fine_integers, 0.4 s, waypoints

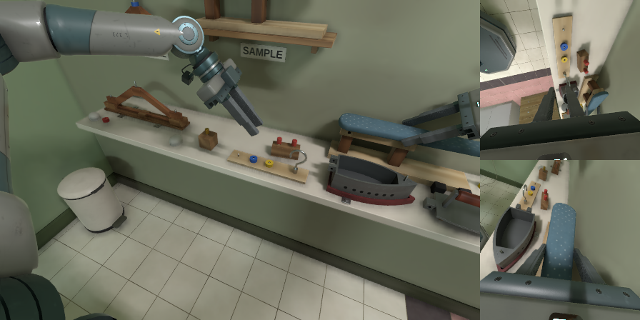R 831 -201 956, 18 71 -68, 98 -4 22, 71. L 616 197 1003, 15 -60 -79, 99 4 16, 28. Base. Camera 133 34 1322, 70 30 -65, 39 -92 0
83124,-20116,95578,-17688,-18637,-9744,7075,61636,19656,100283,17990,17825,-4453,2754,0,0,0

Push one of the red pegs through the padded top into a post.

83085,-20170,95107,-17759,-18682,-9608,6075,71254,17806,94717,14187,19994,-4952,2754,-6,-4,2
